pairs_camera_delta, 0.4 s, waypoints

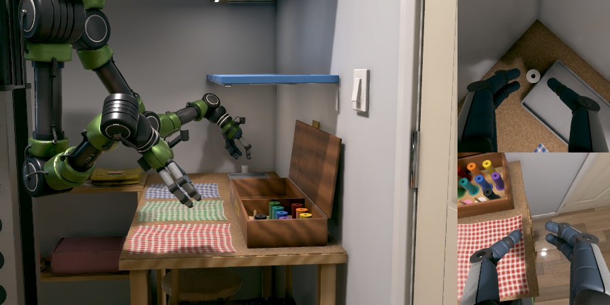R -80 92 1251, 62 78 11, 0 14 -99, 38, tips 0 -29 146, 12 27 146, -12 27 147. L 54 9 2248, 39 81 44, 65 10 -75, 43, tips 0 31 145, 12 -30 147, -12 -30 147. Base. Camera 410, -1 -99 -14

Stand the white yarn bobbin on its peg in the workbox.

R: position x=+0 y=+0 z=+0 thumb thumb_x=+0 thumb_y=+0 thumb_z=+0 index index_x=+0 index_y=+1 index_z=+0 middle middle_x=+0 middle_y=+0 middle_z=+0 | L: position x=+10 y=+48 z=+11 rotation rx=-0.1 ry=-0.5 rz=+0.1 grip=-1 thumb thumb_x=+0 thumb_y=+0 thumb_z=+0 index index_x=+0 index_y=+0 index_z=+0 middle middle_x=+0 middle_y=+0 middle_z=+0 | base forward=+0 left=+0 turn_left=+0.0
